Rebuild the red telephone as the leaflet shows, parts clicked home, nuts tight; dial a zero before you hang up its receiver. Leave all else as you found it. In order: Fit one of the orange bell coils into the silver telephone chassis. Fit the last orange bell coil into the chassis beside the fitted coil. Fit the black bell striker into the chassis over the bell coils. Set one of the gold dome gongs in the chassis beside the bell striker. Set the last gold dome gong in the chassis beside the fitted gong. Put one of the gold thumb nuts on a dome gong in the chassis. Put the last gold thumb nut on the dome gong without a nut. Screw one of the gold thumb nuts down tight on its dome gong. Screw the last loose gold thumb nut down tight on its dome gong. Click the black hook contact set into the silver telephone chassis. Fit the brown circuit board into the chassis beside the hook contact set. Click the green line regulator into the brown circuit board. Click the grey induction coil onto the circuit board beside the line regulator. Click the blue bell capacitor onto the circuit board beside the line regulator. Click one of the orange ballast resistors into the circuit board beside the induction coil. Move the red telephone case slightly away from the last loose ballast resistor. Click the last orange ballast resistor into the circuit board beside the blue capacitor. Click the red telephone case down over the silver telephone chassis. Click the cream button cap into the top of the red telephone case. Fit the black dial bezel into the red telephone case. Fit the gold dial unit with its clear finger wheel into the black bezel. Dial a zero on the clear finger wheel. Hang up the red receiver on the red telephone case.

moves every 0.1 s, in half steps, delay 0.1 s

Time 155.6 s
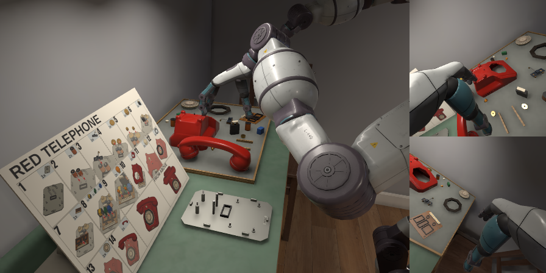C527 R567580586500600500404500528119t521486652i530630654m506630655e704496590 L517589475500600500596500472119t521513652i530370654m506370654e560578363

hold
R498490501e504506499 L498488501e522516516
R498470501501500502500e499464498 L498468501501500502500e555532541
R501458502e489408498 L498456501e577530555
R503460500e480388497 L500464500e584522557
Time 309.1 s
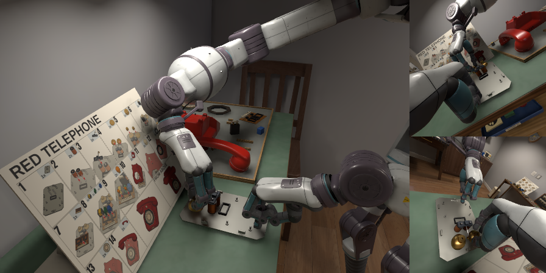C527 R494613396503600496548495413015t521540653i533575654m509576654e536543511 L532620379475596510591527469000t530446600i525438654m508446593e672581318

Ri500496500m500496500
R499502498500504500500t500498500i500496500m500496500
R499502498500508500500i500496500m500496500
R499502498500524500500i500495500m500501500
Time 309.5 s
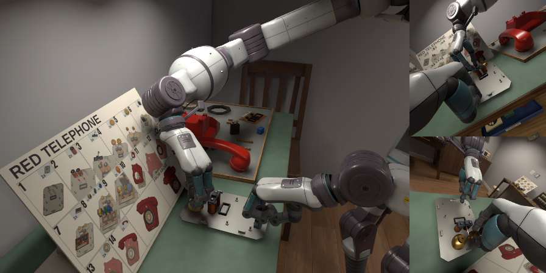C527 R494613396502600496546496411012t521539653i533571654m509571654e536543512 L532620379475596510591527469000t530446600i525437654m508446593e672581318

R500504500500542500500i500495500
R500504500500552500500t500502500i500500499m499500500
R500502500500554500500t501506499i500499499m500496500
R498502501500554500500t501511497i499497498m500494498
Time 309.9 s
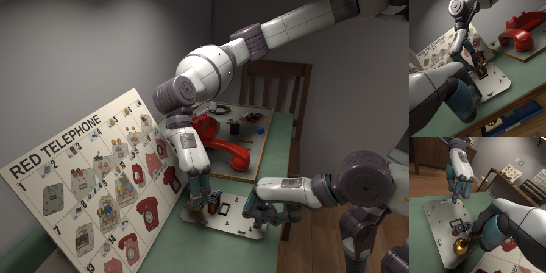C527 R494613396501600496516496401011t521539653i534568654m509572654e538543522 L532620379475596510591527469000t530446600i525437654m508446593e672581318

R500504500500554500500t501509498i499497499m500495498
R502504499501552502500t501505499i499498500m499496499
R502504499501552502500t503506499m499496499
R502504499500554500500t505506499
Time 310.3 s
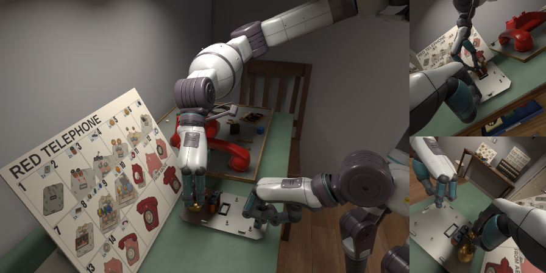C527 R494612396499600497477497403008t519541653i533567654m509571655e540543528 L532620379475596510591527469000t530446600i525437654m508446593e672581318

R502506499500556500500i500499499
R500506497501564502500t502505498e525550494
R500506497501574502500
R500506497501584502500
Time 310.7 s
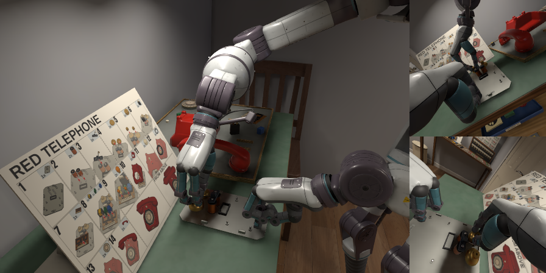C527 R494612396497600497437496423008t520541653i533567654m509571655e544552528 L532620379475596510591526469000t530446600i525437654m508446593e672581318

R500508497504596502500
R500508497504606502500e520560409
R499506496504608502500e518552390
R500506497504600502500
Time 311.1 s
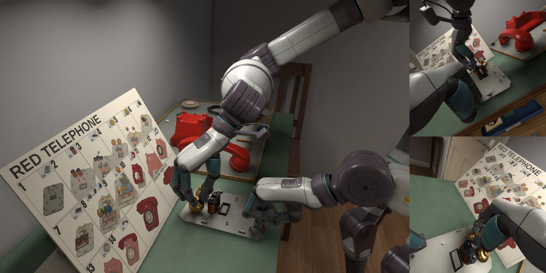C527 R494612395495600498402495483008t520541652i533567654m509572655e549564511 L532620379475596510591526469000t530446600i525437654m508446593e672581318

R502506496506580501500e517530398
R502506496506554501500t502504499i500501500m500496498
R502506499504526499500t502502500i500504501m500499499
Rt501498501i501509501m500503499
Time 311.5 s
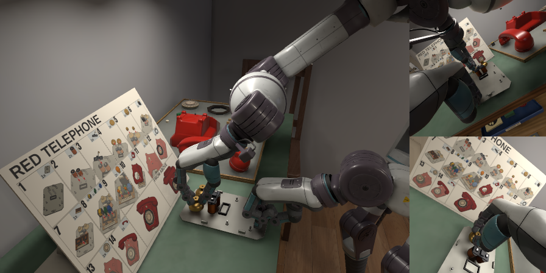C527 R494612395494600502406494534008t520542652i533567654m509573655e552569497 L532620379475596510591527469000t530446600i525438654m508446593e672581318

R500502500502498499500t501496501i501510501m500505499
R499498498502488499500
R499490498502474499500m500503500
R498490501502454499500e484478556
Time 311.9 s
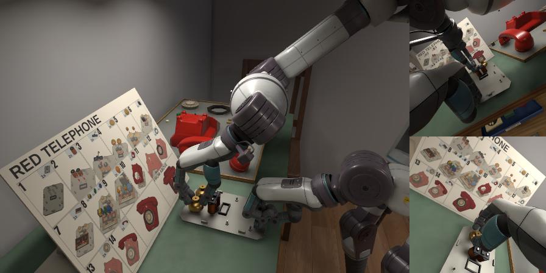C527 R494612395495600503404494529018t522539653i534577655m509578654e551568499 L532620379475596510591527469000t530446600i525437654m508446593e672581318

R500494503499430498500e481468586
R498500504498414497500
R498500504498408497500
R500502503498406497500e483450589
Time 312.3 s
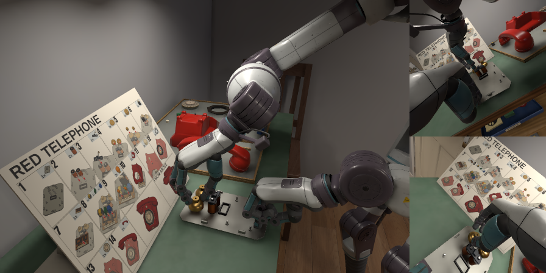C527 R494610395495600501403495476019t522538653i534578655m509578654e548560517 L532620379475596510591527469000t530446600i525437654m508446593e672581318

R498500501496408498500 Li499495501
R497500502495414496500
R494500502496422495500
R496500501498430497500e470434517
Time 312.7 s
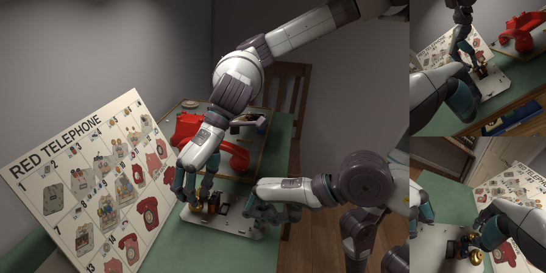C527 R494611396496600498438497421019t522538653i534578655m509578654e543549528 L532620379475596510591527469000t530446600i525438654m508446593e672581318

R496500501498438497500
R494500502498446497500m500499500
R496502501498452497500
R496500501498454497500
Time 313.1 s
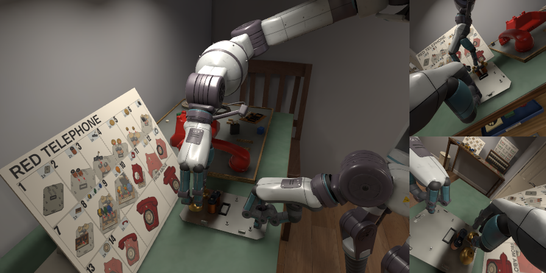C527 R494610396498600497478497403019t522538653i534578655m509578654e539541528 L532620379475596510591527469000t530446600i525438654m508446593e672580318

R494500499499450498500
R496502498500440497500
R497502500500432497500e486500441
R497502500499438498500
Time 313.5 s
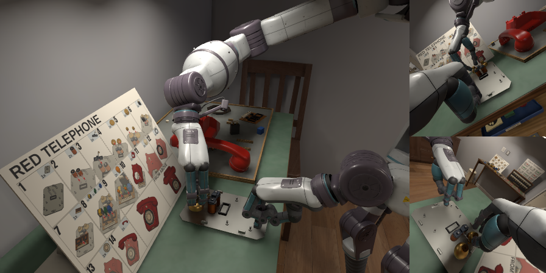C527 R494610396501600496519496402019t522538653i534578655m509577654e537541519 L532620379475596509591526469000t530446600i525438654m508446593e672581318

R497502500500448497500
R499502498502468499500 Li499494501
R498500497502488499500
hold
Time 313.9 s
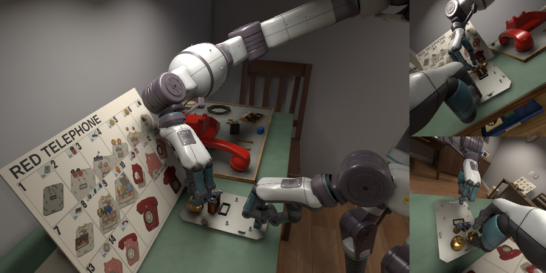C527 R494610396502600496549495413019t522538653i534578655m509577654e536541511 L532620379475596510591527469000t530446600i525438654m508446593e672581318

hold
R497508500500498500500
R497516500
R499516498502498499500
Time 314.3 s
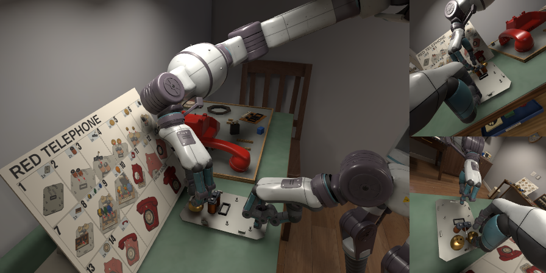C527 R494611396503600496550495413019t522538653i534578655m509577654e536542510 L532620379475596510591527469000t530446600i525437654m508446593e672581318

R497510500t500501500i500498500m500499500
R497506500501502502500t500505500i500495500m500495500
Ri500494500
R500502500500504500500i499494500m500495500
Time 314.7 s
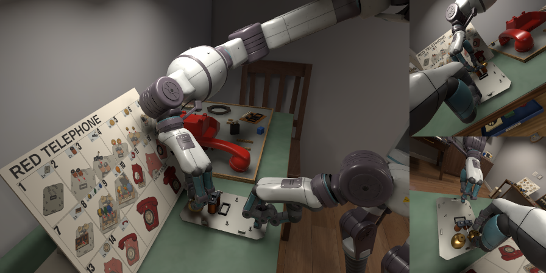C527 R493613396502600497549496413014t522540653i534575655m509575654e536542510 L532620379475596510591527469000t530446600i525438654m508446593e672581318

Rt500499500i499494500m500501500
R499502498500502500500i500494500m500501500
R499502498500506500500t500503499i500498499m500499499
R499502498500524500500t501509498i499498499m500496499
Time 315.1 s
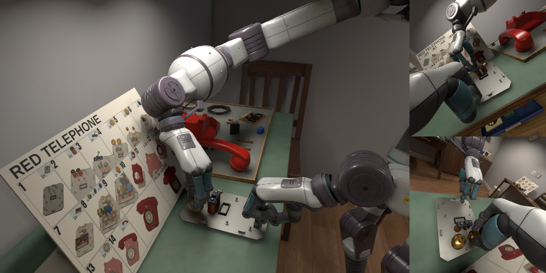C527 R494613396502600497547496412012t521539654i534569655m509574654e536542511 L532620379475596510591527469000t530446600i525437654m508446593e672581318

R499502498500544500500t501510498e506496548
R500502500500552500500t501507498
R500502500500554500500t502508498i500498499
R500504497498554501500t502509498i500496498m500497499
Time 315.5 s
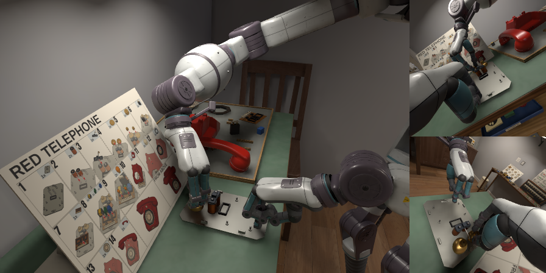C527 R493613396501600497517497402009t520541653i533570655m509572654e537541521 L532620379475596510591527469000t530446600i525438654m508446593e672581318

R500504497498554501500t502510498i499496498
R502504499500552500500t503511497e502488530
R500504497500552500500t503513497i499496499m499497499
R502504496500552500500t505513496m499496498
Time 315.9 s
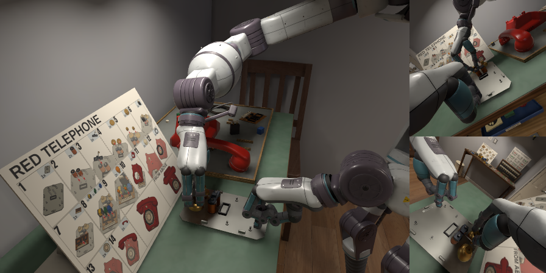C527 R493613396499600497478496403008t519542653i533569654m509571654e538539528 L532620379475596510591527469000t530446600i525437654m508446593e672581318

R502504496501554502500
R502504496501564502500e525556497
R501504494501572502500t505512497
R501506494501580502500
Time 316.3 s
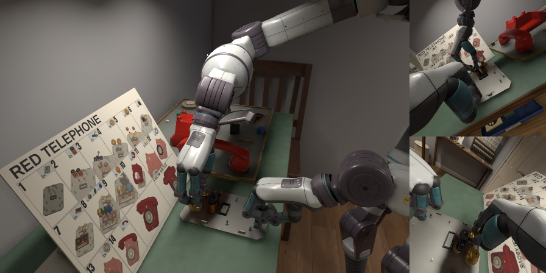C527 R494612396497600497438496422006t520543653i533568654m509572653e543549528 L532620379475596510591527469000t530446600i525438654m508446593e672581318

R498506494503592500500
R499506496504604502500e521560413
R499506496504610502500
R499506496504602502500e516546384
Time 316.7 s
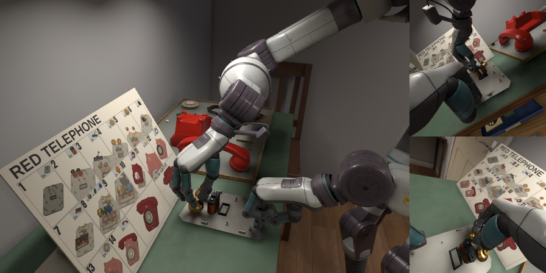C527 R494612395495600499402495480006t520544653i534568654m508571653e548562512 L532620379475596509591526469000t530446600i525437654m508446593e672581318

R500506497506582501500
R500504497506558501500t503507498i499497499m500497499
Rt501501500i500499500m500499500
Rt500499500i500501500m500500499
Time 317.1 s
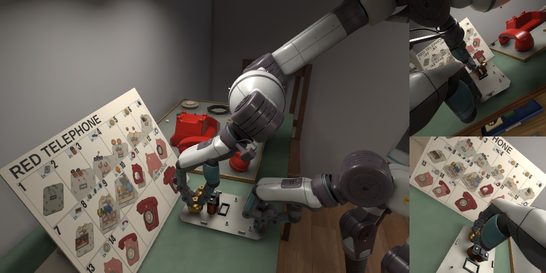C527 R494612395495600502406494533006t520544653i534569655m509572653e550567498 L532620379475596510591527469000t530446600i525437655m508446593e672581318

R500502500t500499500m500501500
R500498500502492499500t500499500i500501500
R500492500502474499500t500498500m500501500
R498488501502454499500t500496500i500503500m500503500e484474556 Li500495501
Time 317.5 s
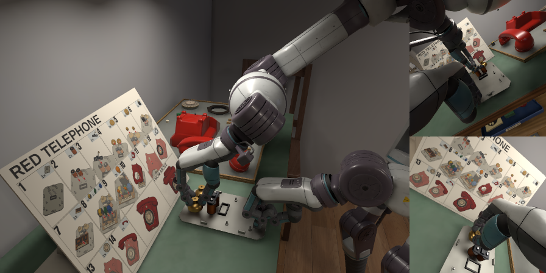C527 R494612395495600503404494528009t520543653i534571655m509573654e549566500 L532620379475596510591527469000t530446600i525437655m508446593e672581318

R498492501499432498500i500504499m500504500e480464581
R500498503498416497500i500505499e485460598 Li500496500
R501504504498408497500t501499500i500505500
R498500504498408497500
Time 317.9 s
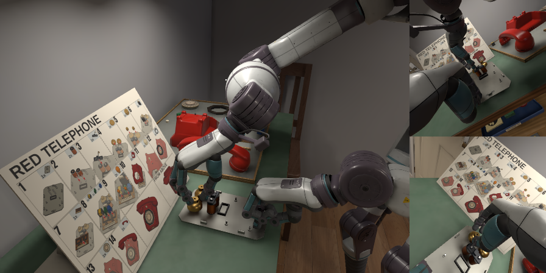C527 R494610395495600501403495476017t520539653i534575654m509577654e546557517 L532620379475596510591527469000t530446600i526437655m508446593e672580318

R497500502498408497500e482446573 Li499497500
R497500502496412495500
R495500504496422495500m500500501e476440535
R494498502496432498500e473434517
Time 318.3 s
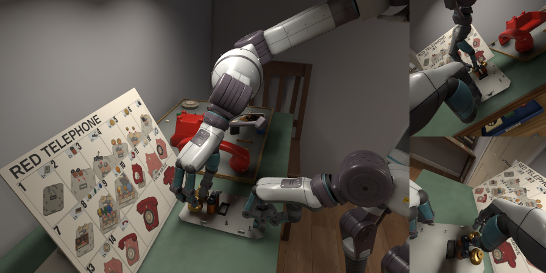C527 R494611395496600499438497421018t521539653i534577655m509577654e541546528 L532621380475596510591527469000t530446600i525437655m508446593e672581318

R493500500496438498500
R494500502498446497500
R496502501498452497500
R496500501498454497500
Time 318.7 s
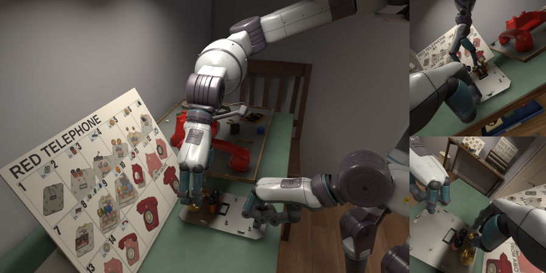C527 R494610396498600497478496403018t521539653i534577655m509578655e537538528 L532621379475596510591527469000t530446600i525437655m508446593e672581318

R496502501500452497500
R497502500500442497500 Li499498500
R498500497500434497500
R498500497500436497500
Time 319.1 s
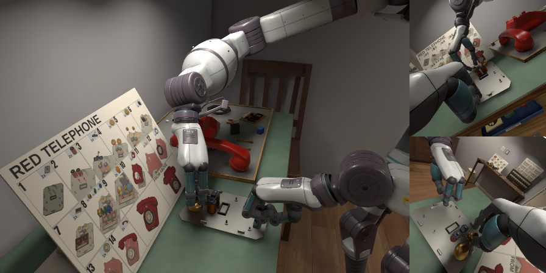C527 R494610396500600496517496402018t521539653i534577655m509578655e536539520 L532621379475596510591527469000t530446600i525437655m508446593e672581318

R499500498500444497500
R497502500502464499500
R497502500502484499500
hold
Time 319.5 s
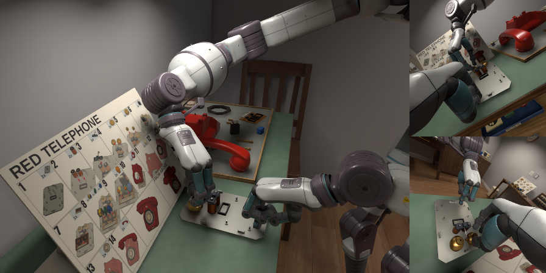C527 R493610396502600496549495413018t521539653i534577655m509578655e535540511 L532621379475596510591527469000t530446600i525437654m508446593e672581318

hold
R498504501
R498508501500502500500
R500514503500504500500
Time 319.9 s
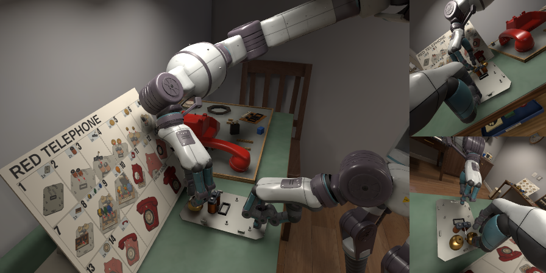C527 R493610396503600496550495414018t521539653i534577655m509578655e535540510 L532620379475596510591527469000t530446600i525437654m508446593e672581318

R500514503
R498510501t500501500i500498500m500498500
R498504497500502500500t500504500i500495500m500495500
Rm500495500
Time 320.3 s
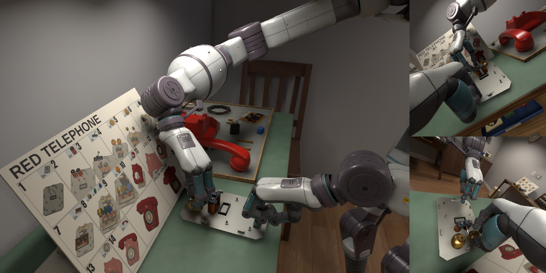C527 R493613396503600496548495413017t521539653i534577655m509577655e536541511 L532620379475596510591527469000t530446600i525437654m508446593e672581318

R499502498500504500500t500499500i500495500m500495500
Ri500495500m500495500
R500502500500504500500i500495500m500495500
R500502500500506500500i500494500m500500499
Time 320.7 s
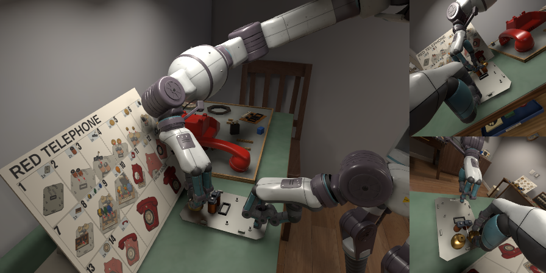C527 R493613396503600496546495411011t521539653i534570655m509571655e536542512 L532620379475596510591527469000t530446600i525438654m508446593e672581318

R500502500500524500500t500501500i499499500m500499499 Li499497500
R499502498500542500500t501507498i499498498m500497498 Li499497500
R498502501501552502500t501509498m500496499
R500502500501554502500t501509498i499496499m500496499
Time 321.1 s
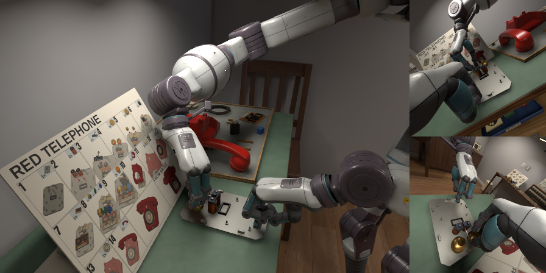C527 R493613396502600496526496403009t521539653i534568654m509569654e537541519 L532620379475596510591527469000t530446600i525437654m508446593e672581318

R500502500500554500500t502509498i499496499e503486545 Li499497500
R502504499500554500500t502509498i499495499m500496499
R502504499500552500500t502511498i499494498 Li499496500
R502504499500552500500t503512497m500496498
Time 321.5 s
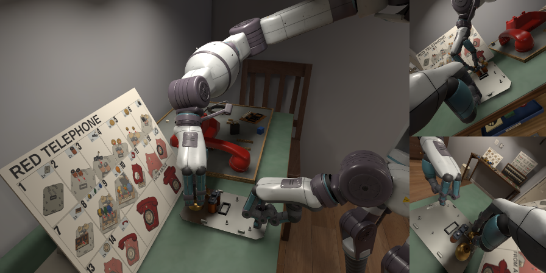C527 R493612396500600497486497401007t520540653i534567654m509568654e538539527 L532620379475596510591527469000t530446600i525438654m508446593e672581318

R503504498500554500500t503514496i499494498m499495498
R502504496501556502500
R502506496501562502500t505516496i498494498m499494498e525554494
R502506496501570502500
